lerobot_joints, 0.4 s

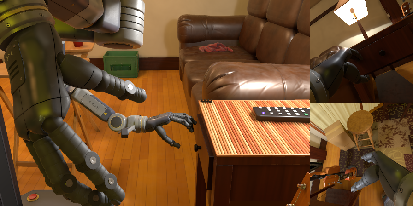R joints 11 90 68 95 120 99 -153, 416 -562 389, 71 25 -66, -18 -84 -51, 96, tips 15 -12 123, 21 106 124, 4 106 125, -13 107 122, -28 104 102. L joints -90 -12 58 70 -131 -33 155, 536 92 39, 79 -20 -58, -60 -2 -80, 58, tips 17 -10 125, 21 -83 125, 4 -83 125, -12 -104 122, -28 -104 102. Torso joints 396. Camera 452 -834 539, -1 93 -37, 100 1 -1
{"right_j1.pos": 10.8, "right_j2.pos": 90.5, "right_j3.pos": 68.3, "right_j4.pos": 95.4, "right_j5.pos": 119.7, "right_j6.pos": 98.9, "right_j7.pos": -152.8, "right_grip.pos": 100, "right_thumb_x.pos": 14.9, "right_thumb_y.pos": -12.0, "right_thumb_z.pos": 123.1, "right_index_x.pos": 21.1, "right_index_y.pos": 105.6, "right_index_z.pos": 124.2, "right_middle_x.pos": 3.9, "right_middle_y.pos": 106.3, "right_middle_z.pos": 125.3, "right_ring_x.pos": -12.5, "right_ring_y.pos": 106.7, "right_ring_z.pos": 121.6, "right_little_x.pos": -28.1, "right_little_y.pos": 104.4, "right_little_z.pos": 102.2, "left_j1.pos": -90.2, "left_j2.pos": -11.6, "left_j3.pos": 57.7, "left_j4.pos": 69.8, "left_j5.pos": -131.3, "left_j6.pos": -33.2, "left_j7.pos": 154.6, "left_grip.pos": 61, "left_thumb_x.pos": 17.3, "left_thumb_y.pos": -10.0, "left_thumb_z.pos": 124.6, "left_index_x.pos": 20.8, "left_index_y.pos": -83.3, "left_index_z.pos": 125.3, "left_middle_x.pos": 4.1, "left_middle_y.pos": -82.9, "left_middle_z.pos": 125.2, "left_ring_x.pos": -12.0, "left_ring_y.pos": -103.9, "left_ring_z.pos": 122.1, "left_little_x.pos": -28.1, "left_little_y.pos": -104.4, "left_little_z.pos": 102.2, "t1.pos": 396.1}

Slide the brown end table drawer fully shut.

{"right_j1.pos": 10.7, "right_j2.pos": 90.4, "right_j3.pos": 68.3, "right_j4.pos": 95.1, "right_j5.pos": 119.7, "right_j6.pos": 98.6, "right_j7.pos": -152.5, "right_grip.pos": 100, "right_thumb_x.pos": 14.9, "right_thumb_y.pos": -12.0, "right_thumb_z.pos": 123.1, "right_index_x.pos": 21.1, "right_index_y.pos": 105.6, "right_index_z.pos": 124.3, "right_middle_x.pos": 3.9, "right_middle_y.pos": 106.3, "right_middle_z.pos": 125.3, "right_ring_x.pos": -12.6, "right_ring_y.pos": 106.7, "right_ring_z.pos": 121.6, "right_little_x.pos": -28.1, "right_little_y.pos": 104.3, "right_little_z.pos": 102.2, "left_j1.pos": -105.1, "left_j2.pos": -7.6, "left_j3.pos": 79.3, "left_j4.pos": 65.9, "left_j5.pos": -143.8, "left_j6.pos": -29.3, "left_j7.pos": 163.0, "left_grip.pos": 60, "left_thumb_x.pos": 17.1, "left_thumb_y.pos": -10.1, "left_thumb_z.pos": 124.6, "left_index_x.pos": 20.8, "left_index_y.pos": -83.9, "left_index_z.pos": 125.3, "left_middle_x.pos": 3.5, "left_middle_y.pos": -83.7, "left_middle_z.pos": 125.1, "left_ring_x.pos": -12.6, "left_ring_y.pos": -106.9, "left_ring_z.pos": 121.5, "left_little_x.pos": -28.2, "left_little_y.pos": -104.3, "left_little_z.pos": 102.2, "t1.pos": 396.1}
